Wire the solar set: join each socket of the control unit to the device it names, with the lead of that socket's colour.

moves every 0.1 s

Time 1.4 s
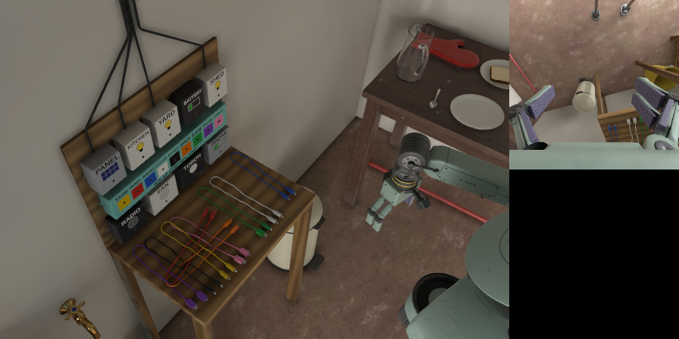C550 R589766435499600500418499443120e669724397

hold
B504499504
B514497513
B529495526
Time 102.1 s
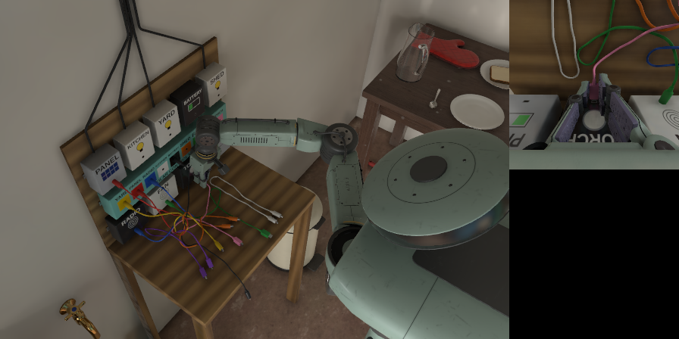C550 R457798491486598511440500420015e555742475

R495500503e496501500
R496500504e496501500
R496500504
R495500504
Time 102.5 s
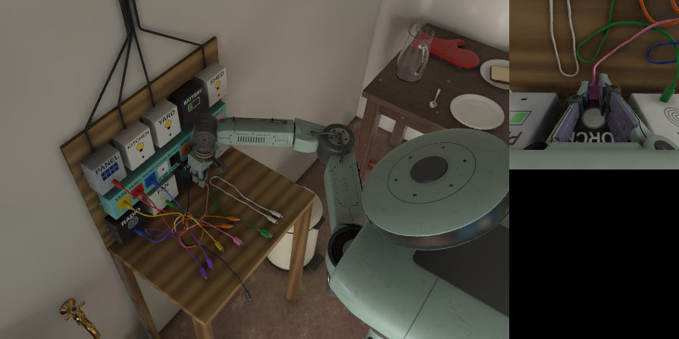C550 R456798492487599510440500420015e553742476

R493500506
R492500507
R491500507
hold
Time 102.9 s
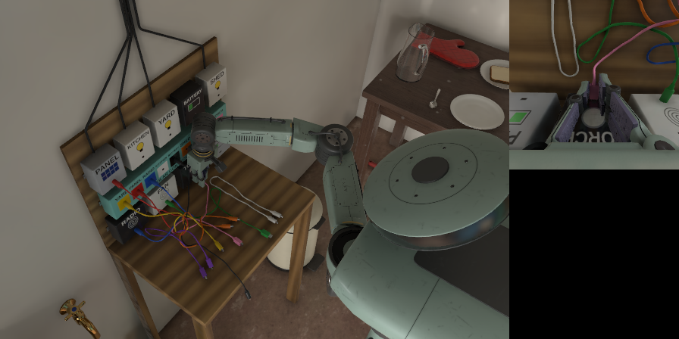C550 R456798492488599509440500420015e552742475

R499502501500500500500
hold
hold
hold
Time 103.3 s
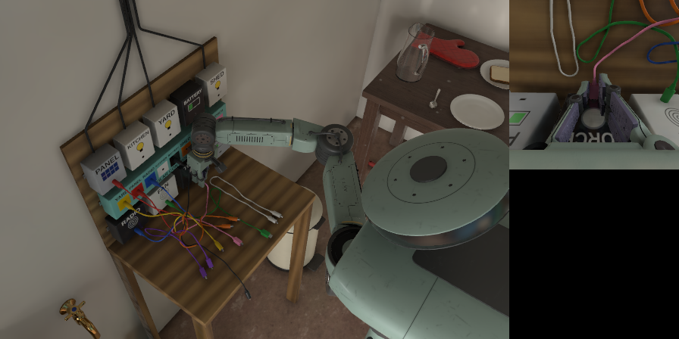C550 R455798492488599509440500420015e552743476

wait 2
R501500499
R504500497
R506500495
R506500496
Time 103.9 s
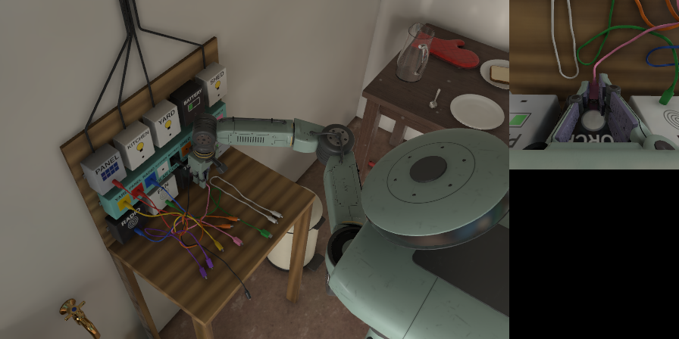C550 R457798491488599509440500420015e553743476

hold
R501500499
hold
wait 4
R500500501501500501500
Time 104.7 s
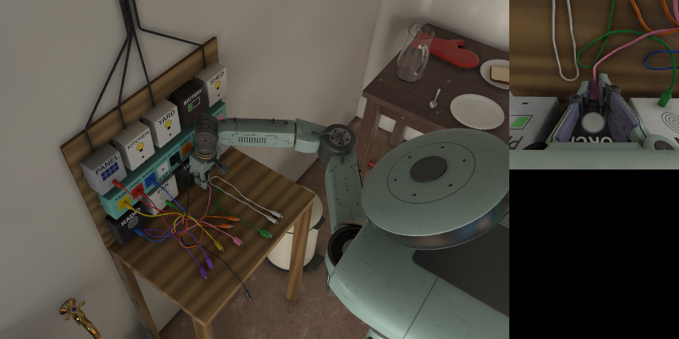C550 R457798490488599509440500420015e554743476

R498499502502500503500
R497498503503500504500
R496498503
R495500503
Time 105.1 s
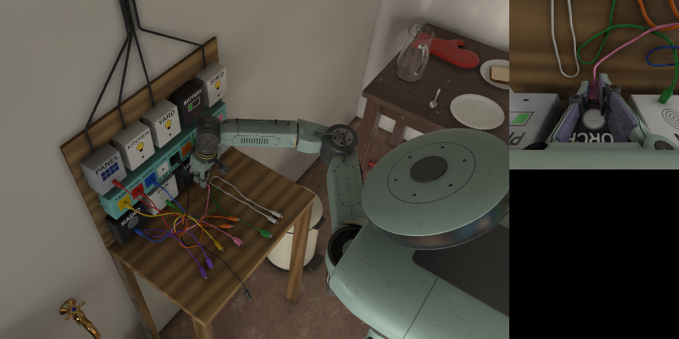C550 R457797491484598512440500420015e556743476

R495500504
R496500504
R495500505
R493500506
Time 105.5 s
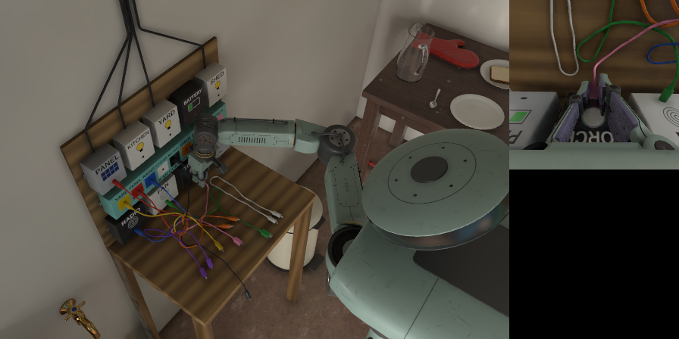C550 R456797492486598511440500420015e554743476

R492500507
R491500508
Re498496499
R499502501500500500500e501500500
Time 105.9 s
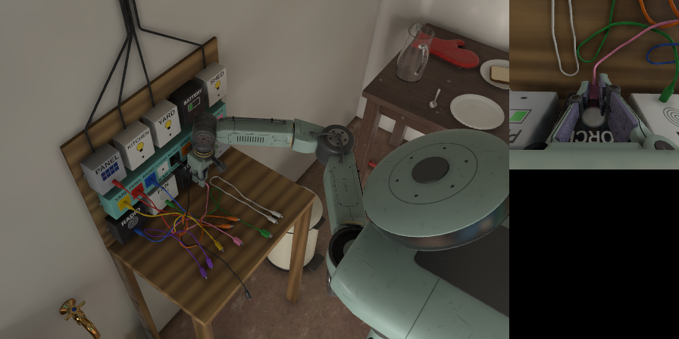C550 R456797492487599510441500420015e552743476

hold
hold
hold
hold
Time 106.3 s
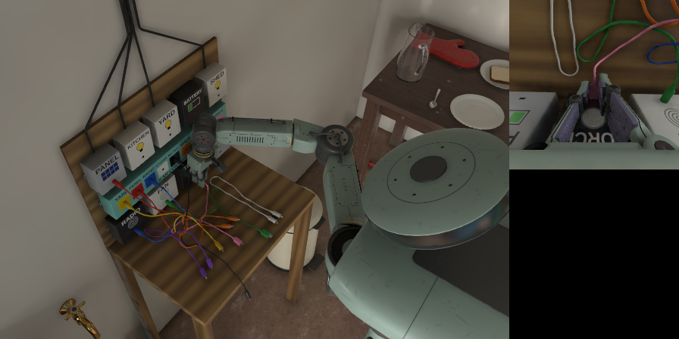C550 R455798492487599510441500419015e552744476

hold
R503499497
R507499495
R506499495
R503500498
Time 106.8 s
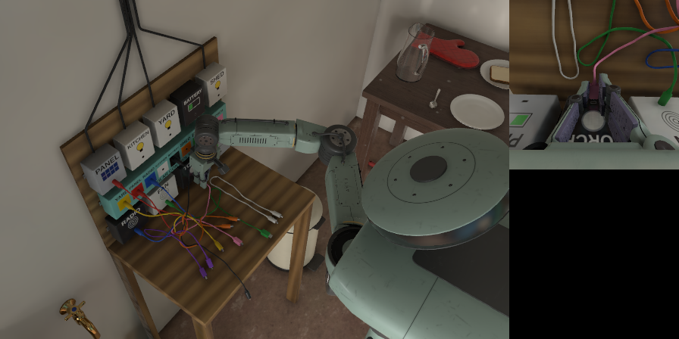C550 R457798491487599510441500420015e555743476

hold
hold
hold
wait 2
R499499501501500501500
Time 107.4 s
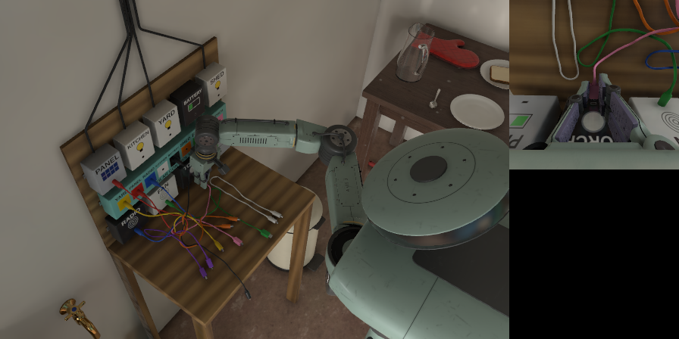C550 R457798491487599510441500420015e555744476

R497499502502500503500
R496499503502500503500
R496499503501500502500
R496499503
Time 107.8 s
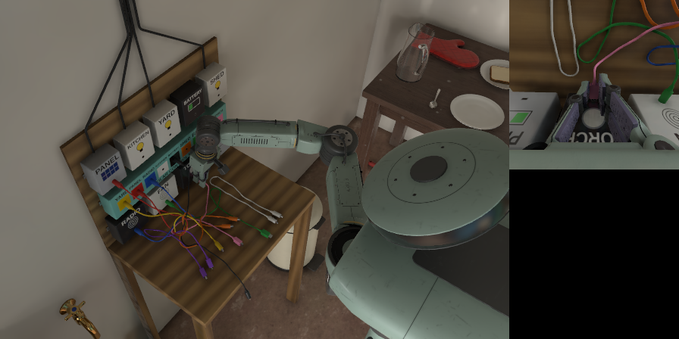C550 R456797492484598512441500420015e555744476

R496500503
R500500500
hold
hold
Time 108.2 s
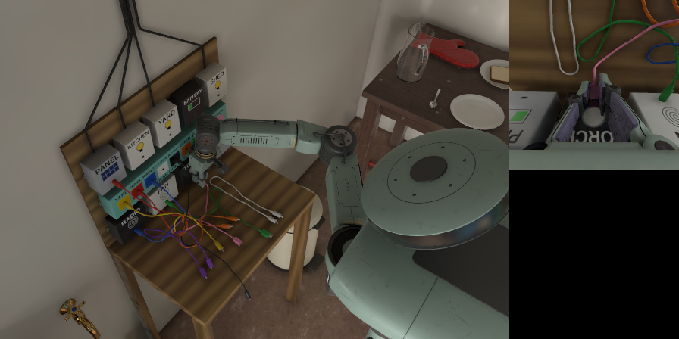C550 R456797492484598512441500420015e555744476

hold
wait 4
R499500501
R498500502
hold
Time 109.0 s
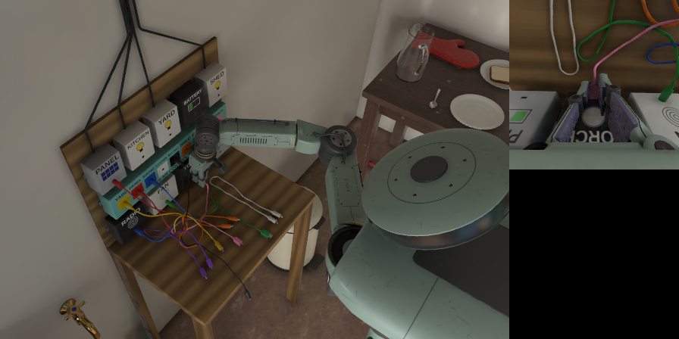C550 R456797492484598512441500419015e555744476

hold
R498501502
hold
R498500502
R497501502
R497500501
R498500502501500501500
R498499502
hold
R499500503
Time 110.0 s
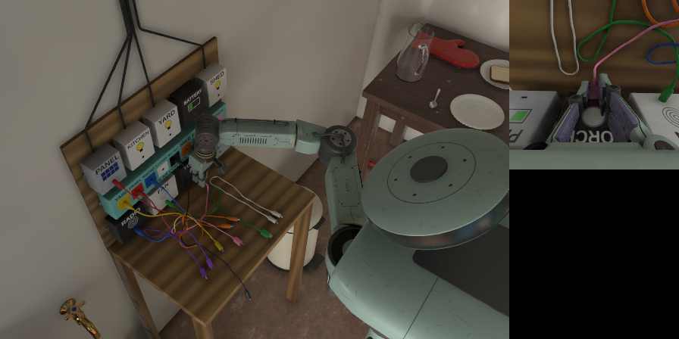C550 R456797492484598512441500419015e555744476

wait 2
R498501502
hold
R498502503
R498502502
R497502501
R497501500
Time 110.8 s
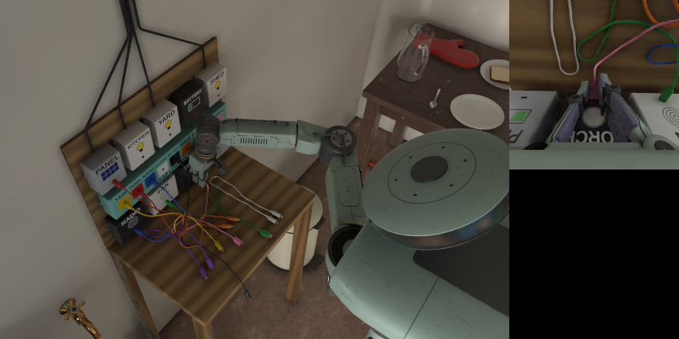C550 R456798492484598512441500419015e555745476

hold
hold
R497499500
R497498500
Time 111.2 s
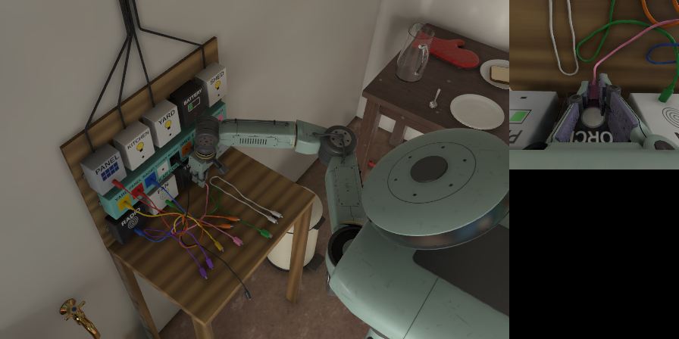C550 R455797492484598512441500420015e555744476

R497497501
R498497502
R499497503
hold
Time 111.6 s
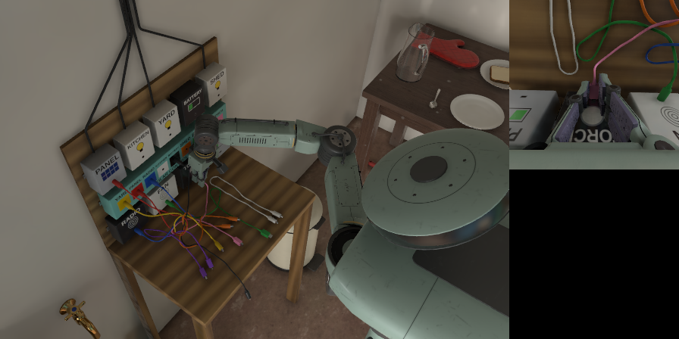C550 R455797492484598512441500419015e554744476

R500498504
R500499505
R501501505
hold
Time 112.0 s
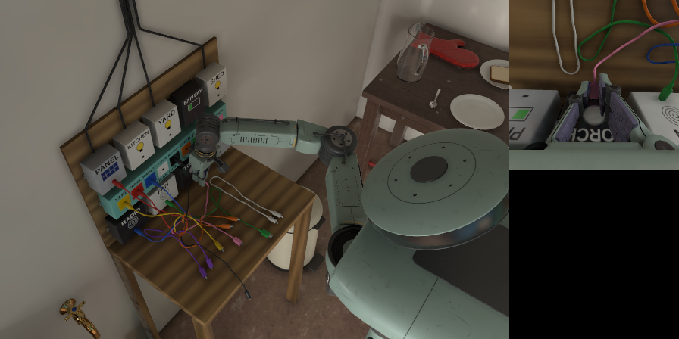C550 R456797492484598512441500419015e555744476

R499502504
R499503503
R498504503
R498505502
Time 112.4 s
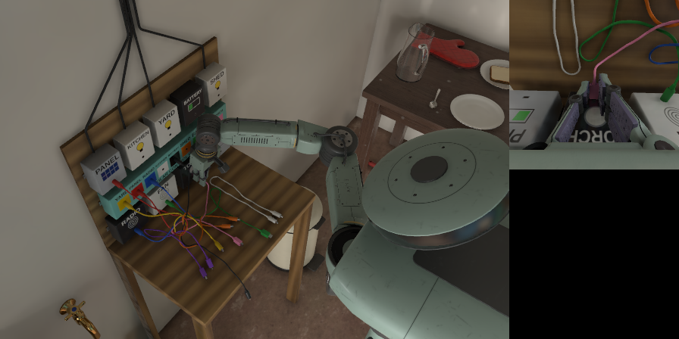C550 R456797493484598512441500419015e555745476

R497504501
R497503500
R496503500
R496502499
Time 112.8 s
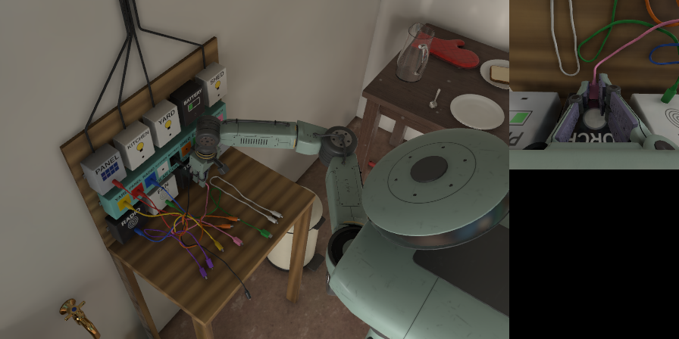C550 R456798492484598512440500420015e555745476

R496501499
R496500499
R498500501
R498500502
R497500502501500500500
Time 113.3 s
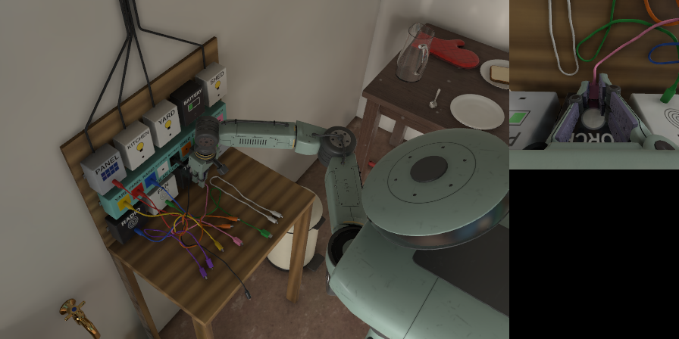C550 R455798492484598512441500420015e555745476

R497500503
hold
R497500503
hold
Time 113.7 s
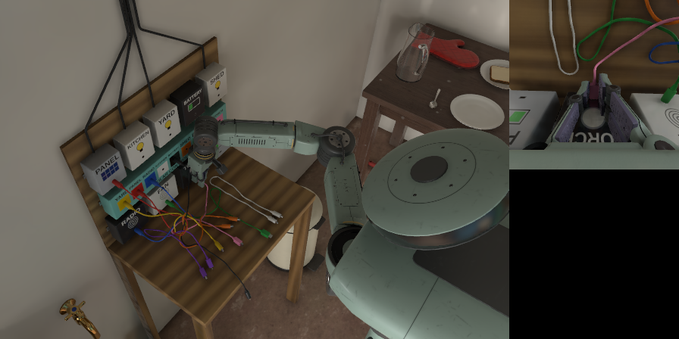C550 R455798492485598512441501420015e554745476

R496500503500500500500
R496500504
hold
R495501504501500500500
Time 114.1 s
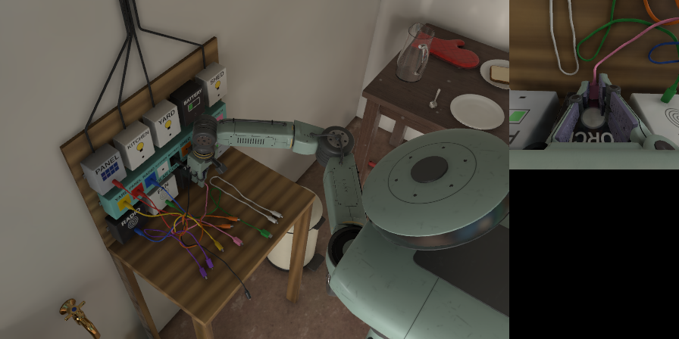C550 R455798492486598511441501419015e553745476

R495501505500500500500
R494501505500500500500
hold
R495500505
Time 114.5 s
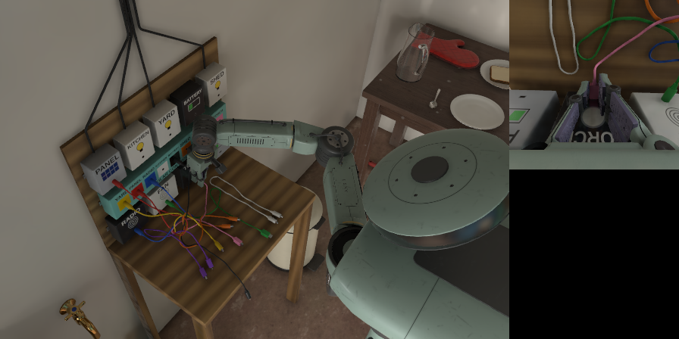C550 R455798492486598512440501420015e553745476

R495500504500501500500
R495500504501501501500
R495500505501501501500
R500501500500500500500
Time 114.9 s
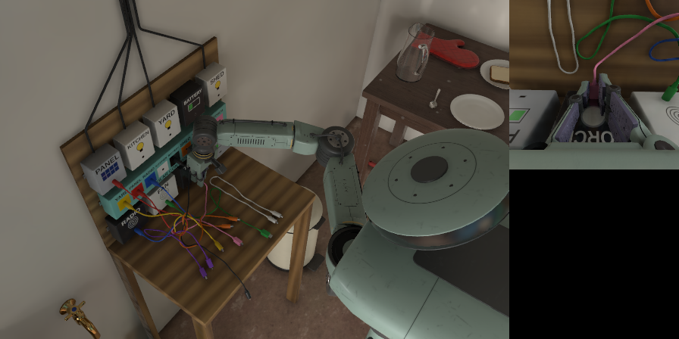C550 R455798492485598513440501420015e553745476

hold
hold
R499501500
hold
R499501500500500500510
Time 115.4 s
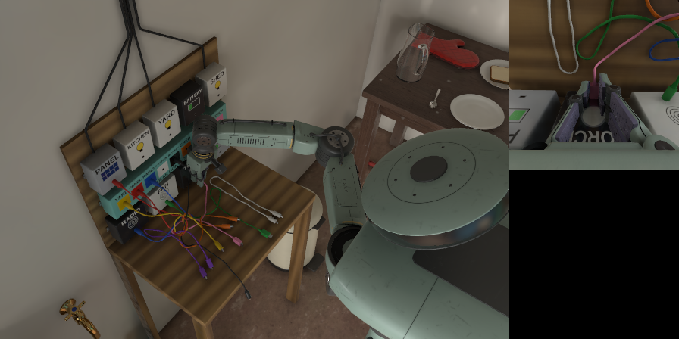C550 R455798493485598512440501420015e553745476

hold
hold
hold
R501499500
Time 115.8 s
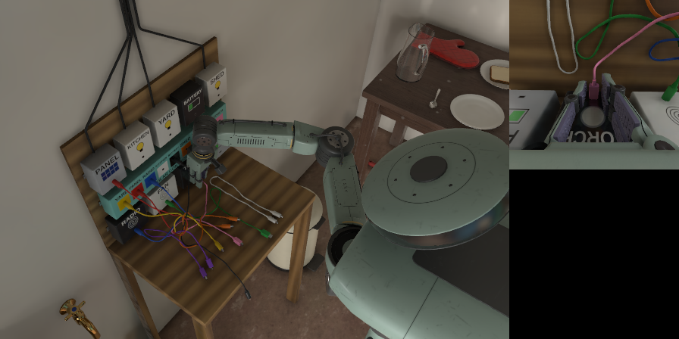C550 R454798492485598513440501420025e553745476

R503490498
R508478495500498499500
R518466487500491499500e517484497
R529459481500484500500e530481495
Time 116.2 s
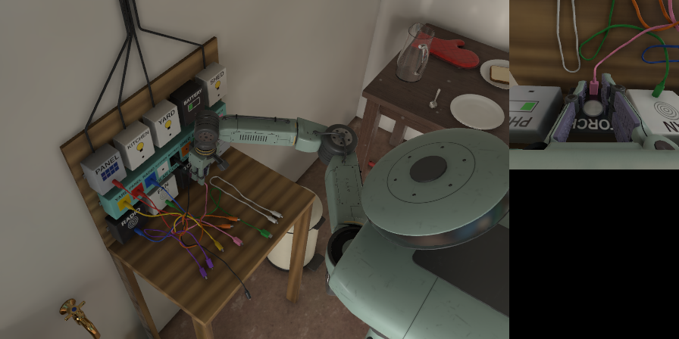C550 R458790490485598512444501417025e556742475

R536455476500479500500e536484494
R540452474499475499497e536487493
R541453473499472499500e533489492
R542457474499468499500e534492491
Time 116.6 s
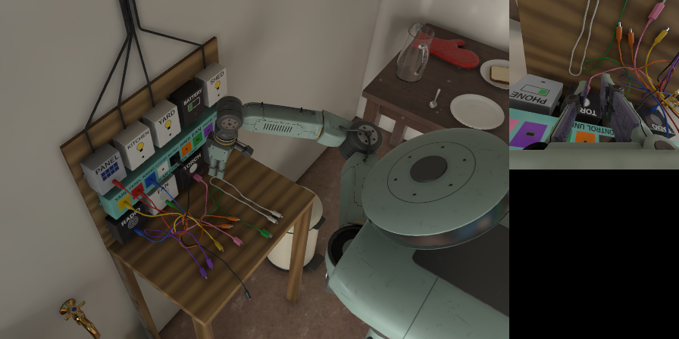C550 R471774481482598507469501405022e571736473

R538474478499461498500
R533494484499454498500e523510496
R526510489499450498500e519512497
R523516492500450498500e519504495
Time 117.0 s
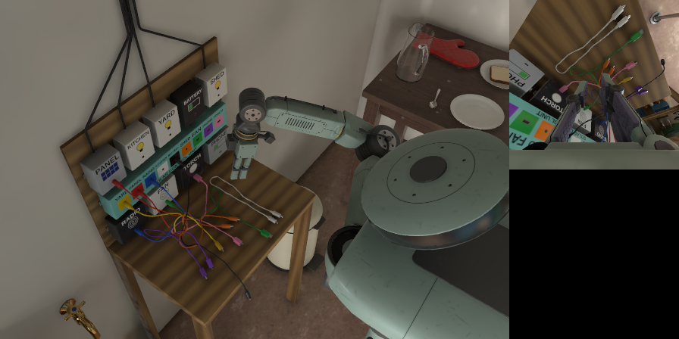C550 R487766473483598495533501406022e581738471

R522518492500450499500e514504496
R522518493500450499500e514500495
R522518493500451499500e512496494
R522518494501450499500e512491493
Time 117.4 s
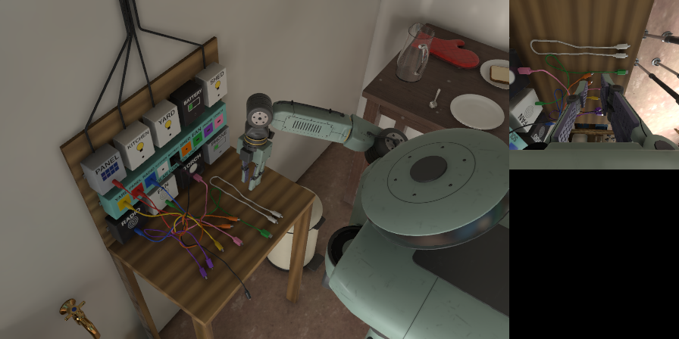C550 R496774470491599486586501449022e587739469

R523519493501449499500e510497495
R522519494501449499500e511494494
R522520494501451500500e511497494
R522521494501450500500e511497494
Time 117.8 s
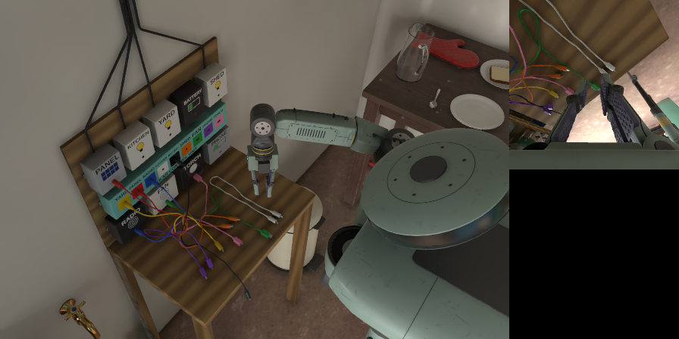C550 R504781468501599485600500509022e592737466

R521521495501450500500e509503496
R518522497501451500500e508498495
R511527501500456500500e504504499
R502530506500464500500
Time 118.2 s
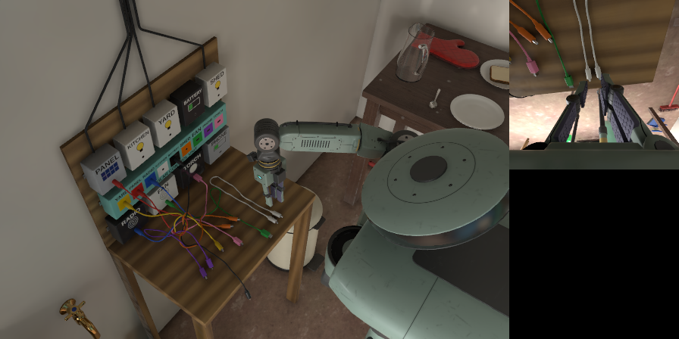C550 R512791466510599490566500575022e596737465

R494529508500479500500
R492525508
R494514505
hold
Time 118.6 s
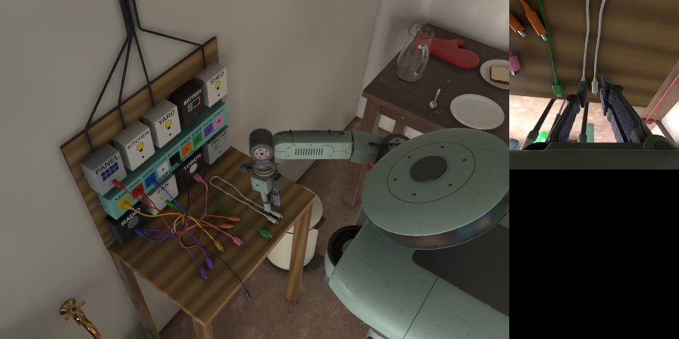C550 R510801469512599492551501586022e592744468

hold
hold
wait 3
R505505500
R509510499
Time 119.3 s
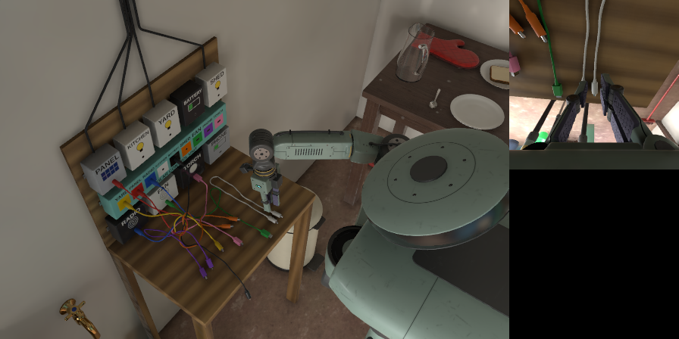C550 R510801469512599493551500586022e593744467

R509513499e509504496
R505513499e504503498
R502514500e504504499
R501513500
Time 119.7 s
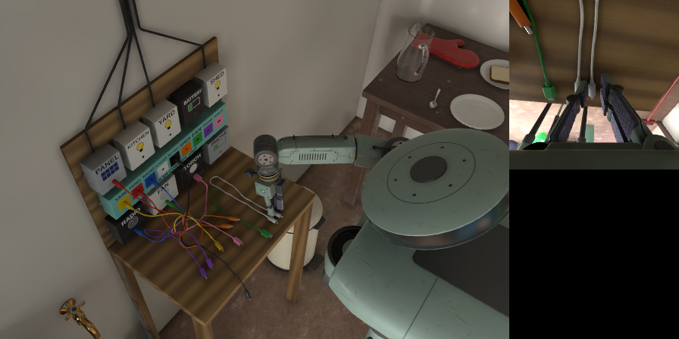C550 R513807469512599493551500586022e596746466

R500508500
hold
R500503500500500500478
hold
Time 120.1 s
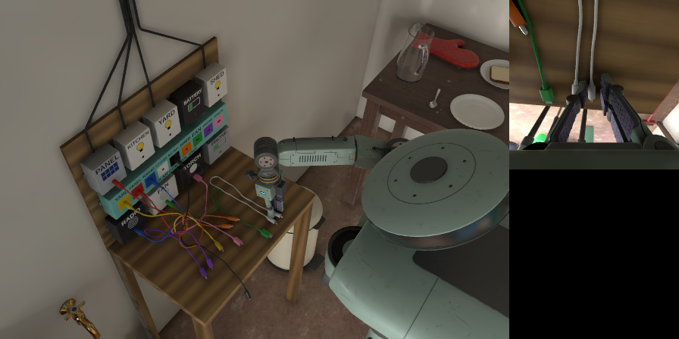C550 R513808469512599493551500586022e596747466

hold
hold
hold
hold
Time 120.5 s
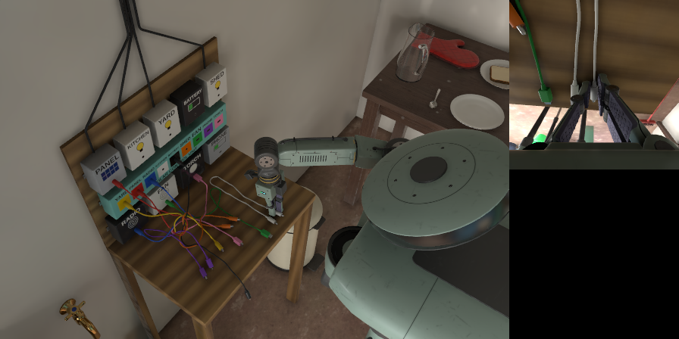C550 R513808469512599494552500586012e596747466

hold
hold
hold
hold
R499492498
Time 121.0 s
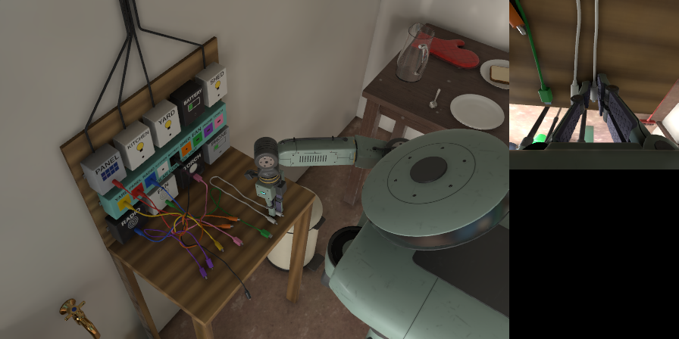C550 R513808469512599493551500586011e596747466

R499480498
R497466501
R495457504500502500500e494477499
R486451506500508500500e485471501
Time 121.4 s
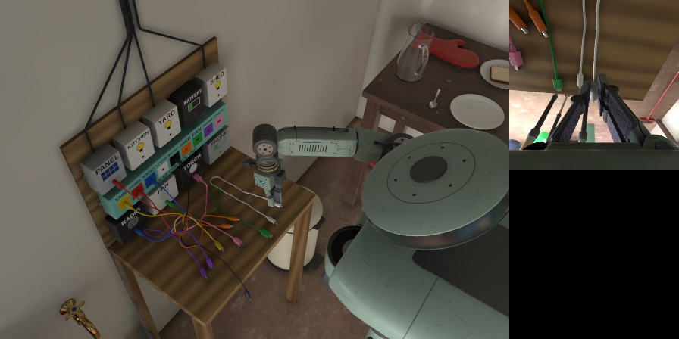C550 R511794470511599493553500585011e595741466

R479452506499517499500e478470503
R474463500499530499500e477474503
R473474494499541500500e481474500
R474484490500546500500e486476497
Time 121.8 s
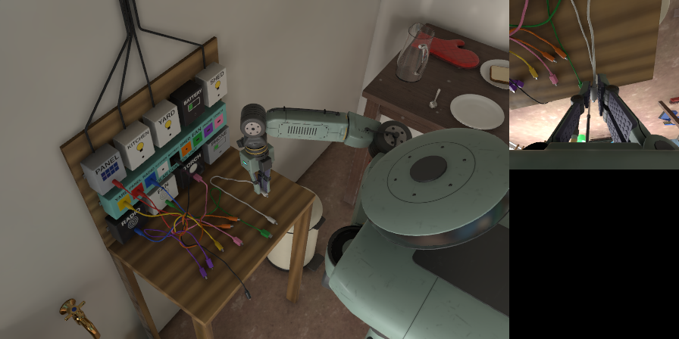C550 R501780469507599487585500553011e586730467

R474486490499547500500
R475487490499547500500e490493501
R475486490499548501500e490502504
R475486490499547501500e491502504
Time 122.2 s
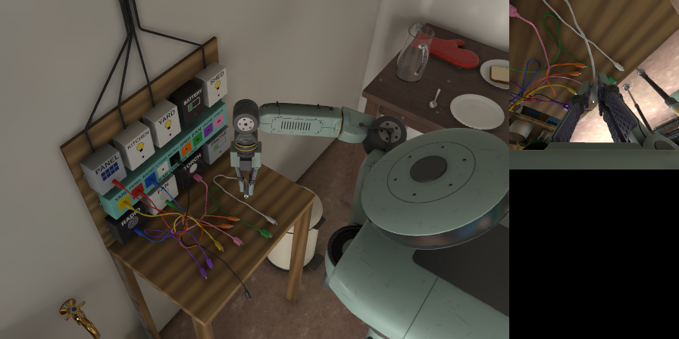C550 R491774465498599485599500489011e582725466

R475486490499547501500e490503504
R475486491499546500500e489499503
R475486491499548500500e487501504
R475486491499547501500e486501504
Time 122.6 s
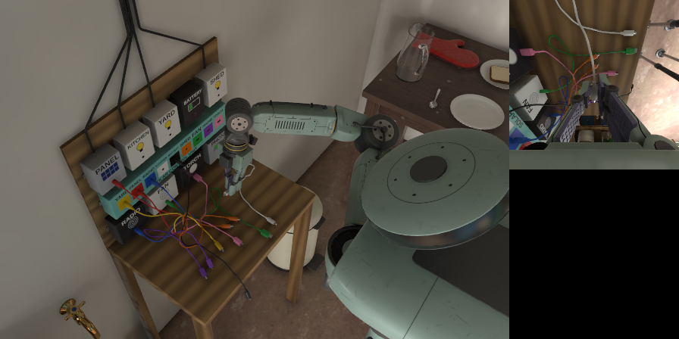C550 R481768461489599488572500430011e577725468

R475486490500548501500e485500504
R476486490500547501500e482499504
R476486491500547501500e478498504
R476486491499547501500e475497503
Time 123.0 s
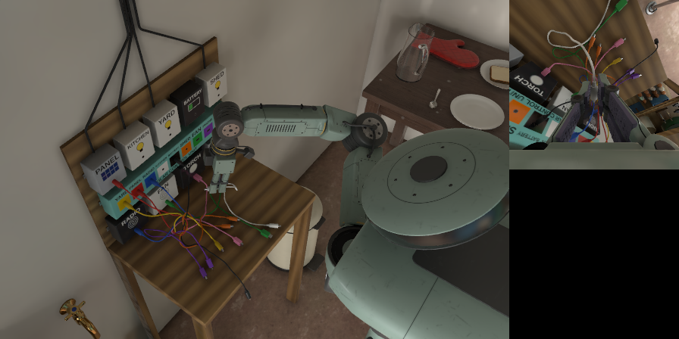C550 R471763457483598498514501401011e569725469

R475486491500548501500e471494502
R472487492500548501500e467489499
R471490496500544501500e463493499
R467497507500533501500e462498499
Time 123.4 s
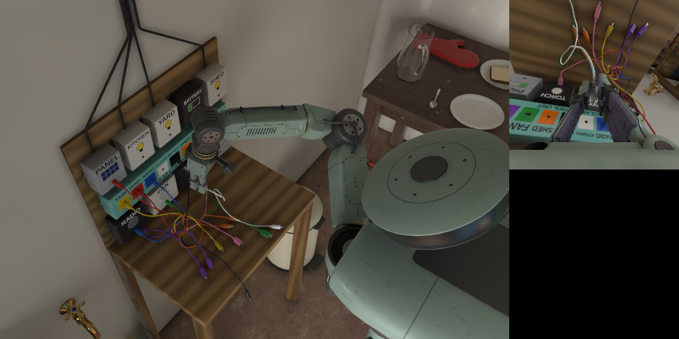C550 R459758455484598509452500412011e556721469

R463506517500522501500
R464512523501510501500
R468513523501503501500
R474510520
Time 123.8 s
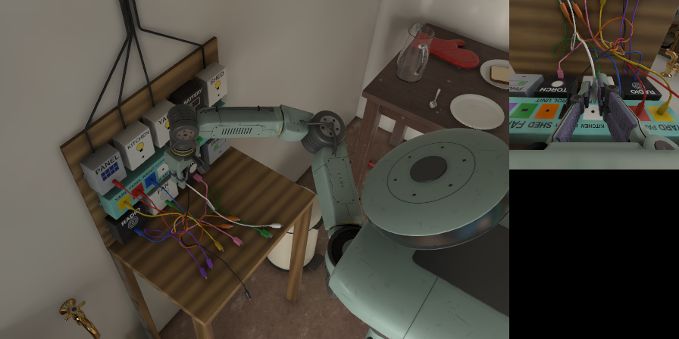C550 R445762464485598511441500419011e542724469

R480507516e485503499
R489503509
R497501504
hold
